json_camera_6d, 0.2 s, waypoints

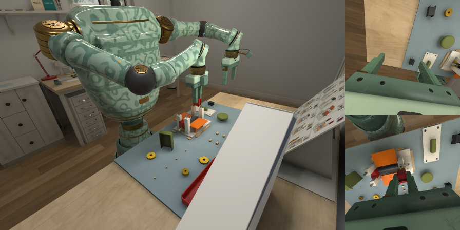R 114 -73 753, 7 87 49, 66 -41 63, 21. L 313 -197 905, 7 87 49, -67 40 -62, 93. Base. Camera 450, -7 -87 -49
{"right": {"position": [0.114, -0.073, 0.753], "rotation": [-0.746, -0.284, 0.603, 0.663, -0.408, 0.628], "gripper": 0.021}, "left": {"position": [0.313, -0.197, 0.905], "rotation": [0.741, 0.285, -0.608, -0.668, 0.404, -0.625], "gripper": 0.093}, "base": [0.000, 0.000, 0.000]}

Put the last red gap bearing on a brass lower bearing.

{"right": {"position": [0.115, -0.065, 0.756], "rotation": [-0.741, -0.287, 0.607, 0.668, -0.405, 0.624], "gripper": 0.000}, "left": {"position": [0.313, -0.197, 0.904], "rotation": [0.741, 0.285, -0.608, -0.668, 0.404, -0.625], "gripper": 0.093}, "base": [0.000, 0.000, 0.000]}
